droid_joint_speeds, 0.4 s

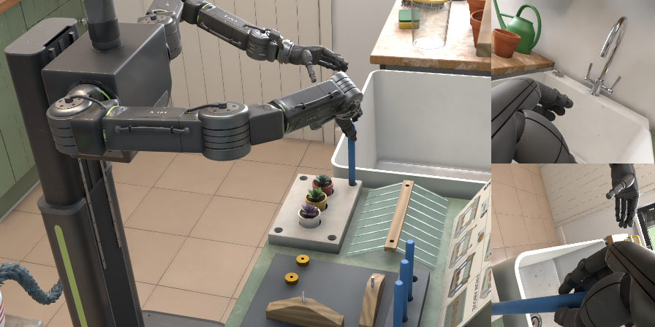R joints 93 4 -99 65 127 -47 -77, 549 151 171, 30 20 -93, -45 89 5, 9, tips 12 28 105, 21 51 105, 5 49 105, -8 35 48, -19 35 43. L joints 95 112 -115 131 -9 -19 158, 447 396 206, 70 -58 -43, -68 -73 -12, 81, tips 13 10 103, 18 -89 104, 3 -90 105, -11 -90 102, -24 -88 86. Torso joints 719. Base. Camera 820 -1308 1043, -29 79 -53, 95 29 -8

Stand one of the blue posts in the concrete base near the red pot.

[-0.05, -0.04, 0.00, -0.06, -0.02, 0.01, -0.03, 1.00, 0.000, 0.000, 0.000, 0.000, 0.000, 0.000, 0.000, 0.000, 0.000, 0.000, 0.000, 0.000, 0.000, 0.000, 0.000, 0.00, 0.00, 0.00, 0.00, 0.00, 0.00, 0.00, 0.00, 0.000, 0.000, 0.000, 0.000, 0.000, 0.000, 0.000, 0.000, 0.000, 0.000, 0.000, 0.000, 0.000, 0.000, 0.000, 0.000, 0.000, 0.000, 0.000]
